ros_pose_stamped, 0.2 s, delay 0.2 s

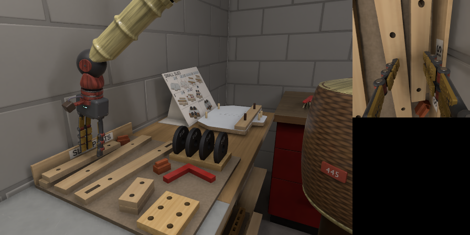R 740 -429 81, 12 -14 -98, 64 -75 18, 50. Base. Camera 707 321 390, -32 -90 -29, -94 34 -3
pose: {position: {x: 0.7396, y: -0.4288, z: 0.0809}, orientation: {x: 0.934, y: 0.345, z: 0.032, w: 0.086}}
gripper: {position: 0.0504}
base: {forward: 0.0000, left: 0.0000, turn_left: 0.000}

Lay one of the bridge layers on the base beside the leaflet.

pose: {position: {x: 0.7185, y: -0.4730, z: 0.0989}, orientation: {x: 0.942, y: 0.335, z: 0.005, w: 0.007}}
gripper: {position: 0.0461}
